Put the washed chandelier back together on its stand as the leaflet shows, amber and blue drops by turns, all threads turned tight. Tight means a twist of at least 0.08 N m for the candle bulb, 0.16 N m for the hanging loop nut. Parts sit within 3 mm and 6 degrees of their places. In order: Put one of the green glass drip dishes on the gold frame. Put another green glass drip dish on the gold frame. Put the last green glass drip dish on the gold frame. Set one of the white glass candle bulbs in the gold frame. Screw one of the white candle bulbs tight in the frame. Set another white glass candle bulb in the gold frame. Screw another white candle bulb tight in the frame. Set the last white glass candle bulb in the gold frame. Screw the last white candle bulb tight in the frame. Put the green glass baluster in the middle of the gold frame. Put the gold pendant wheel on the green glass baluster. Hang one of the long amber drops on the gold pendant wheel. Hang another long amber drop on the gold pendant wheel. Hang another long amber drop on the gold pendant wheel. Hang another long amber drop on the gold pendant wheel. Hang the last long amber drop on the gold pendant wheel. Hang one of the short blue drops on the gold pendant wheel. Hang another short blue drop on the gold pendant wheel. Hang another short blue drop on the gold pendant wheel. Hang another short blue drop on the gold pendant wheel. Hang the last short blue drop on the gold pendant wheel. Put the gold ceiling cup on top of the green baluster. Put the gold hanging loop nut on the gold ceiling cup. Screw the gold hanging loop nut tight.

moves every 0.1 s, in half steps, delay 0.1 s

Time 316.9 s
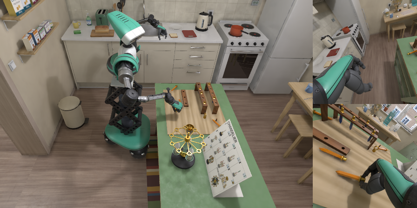C542 R556802565500600510600500500004t515532624i516556625m507545564r490543557l478541552e465726513 L522722739514596476414500450033t515486624i515420625m507456574r490460566l479461559e421714762

R500484512481500500500
R500482516475500501500e526506508
R501478521468500500500
R501474525462500499500t501507498i501493497
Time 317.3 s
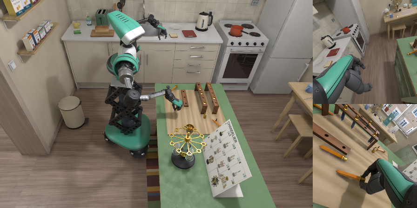C542 R556798567500600493600500500004t515532624i516556625m507545564r490543557l478541552e470727514 L522722739514596476414500450033t515486624i515420625m507456574r490460566l479461559e421714762

R498476529461500500500t501509498i501491497m500500499
R499474531459500501500t501511497i501490496l500500499
R500476532458500499500t501513497i502488496r500500499
R501478534458500499500t501514496i502486495
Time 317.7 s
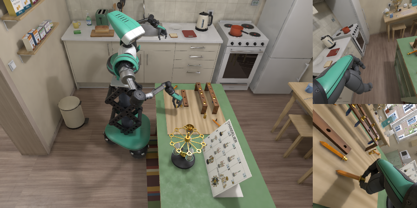C542 R556793572500594466600500500003t515533624i516556625m507545563r490543556l478541551e480733520 L522722739514596476414500449033t515486624i515420625m507456574r490460566l479461559e421714762

R500482535459500501500t502515495i503485494
R499484533461500500500t502515495
R499486531465500500500
R499486526472500500500t501512496i501487495e548510542
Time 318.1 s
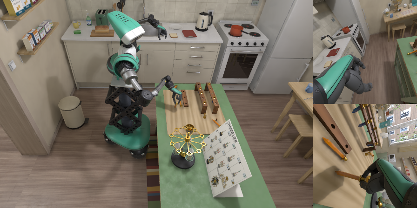C542 R556789578500582442600500500002t515533624i517556625m507545563r490543556l478541551e492739530 L522722740514596476414500449033t515486624i515420625m507456574r490460566l479461559e421714762

R500490519479500501500t501507498i500492497
R500492512484500500500t501506498i500493497
R499496505i501495498
hold
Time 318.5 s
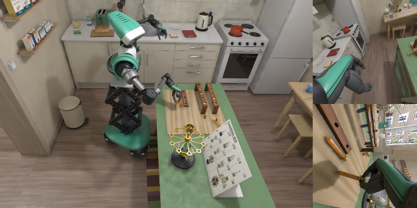C542 R556787581500574433600500500003t515532624i516556625m507545563r490543556l478541551e497740534 L522722740514596476414500449033t515486624i515420625m507456574r490460566l479461559e421714762

R500500500i501494498r500500501
hold
hold
hold
R502486496
